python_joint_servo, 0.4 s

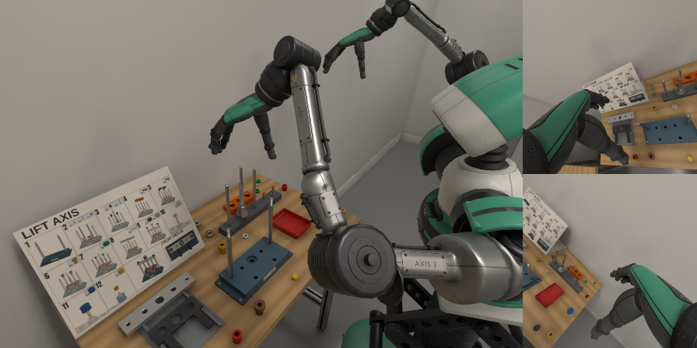R joints 22 125 31 100 121 -83 32, 408 -311 1298, 5 7 -100, 100 -8 4, 96, tips 15 -12 123, 21 106 124, 4 106 125, -13 107 122, -28 104 102. L joints 108 34 -51 89 65 -110 42, 548 164 1217, -1 -1 -100, -100 0 1, 96, tips 15 12 123, 21 -106 124, 4 -106 125, -13 -107 122, -28 -104 102. Torso joints 211. Base. Camera 324 689 1498, 29 -81 -51, -94 -34 1
right.servo_j([0.376, 2.190, 0.540, 1.740, 2.108, -1.456, 0.553])
right.gripper.move(0.096)
right.move_thumb(0.015, -0.012, 0.123)
right.move_index(0.021, 0.106, 0.124)
right.move_middle(0.004, 0.106, 0.125)
right.move_ring(-0.013, 0.107, 0.122)
right.move_little(-0.028, 0.104, 0.102)
left.servo_j([1.885, 0.602, -0.882, 1.551, 1.141, -1.923, 0.733])
left.gripper.move(0.096)
left.move_thumb(0.015, 0.012, 0.123)
left.move_index(0.021, -0.106, 0.124)
left.move_middle(0.004, -0.106, 0.125)
left.move_ring(-0.013, -0.107, 0.122)
left.move_little(-0.028, -0.104, 0.102)
torso.move(0.211)
base.move(0.000, 0.000, 0.000)

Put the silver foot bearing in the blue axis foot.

right.servo_j([0.672, 1.937, 0.211, 1.752, 2.010, -1.478, 0.432])
left.servo_j([1.888, 0.601, -0.882, 1.549, 1.141, -1.924, 0.733])
